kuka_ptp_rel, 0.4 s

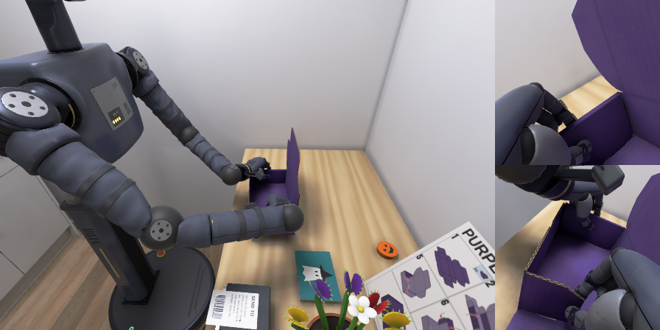R joints 45 13 -45 47 93 -75 -72, 536 -39 44, -26 26 -93, 11 97 23, 0, tips 15 41 122, 17 52 124, 6 45 63, -10 43 56, -21 42 50. L joints 23 11 -55 81 -41 -102 116, 542 180 53, 46 32 -83, -30 -82 -48, 0, tips 18 -40 122, 15 -65 126, 6 -45 63, -10 -44 55, -22 -42 51. Torso joints 788. Base. Camera 520 -613 660, -6 82 -57, 100 5 -4

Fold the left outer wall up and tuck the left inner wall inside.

R: PTP_REL {A1 -0.05, A2 0.08, A3 -0.01, A4 0.22, A5 -0.01, A6 0.01, A7 0.12}
L: PTP_REL {A1 0.08, A2 0.10, A3 0.08, A4 0.65, A5 0.00, A6 -0.38, A7 -0.49}
L: GRIP(1.8)
L: SET_thumb({thumb_x 0.1, thumb_y 1.0, thumb_z 0.1})
L: SET_index({index_x 0.0, index_y 0.3, index_z 0.2})
L: SET_ring({ring_x 0.0, ring_y 0.6, ring_z 1.0})
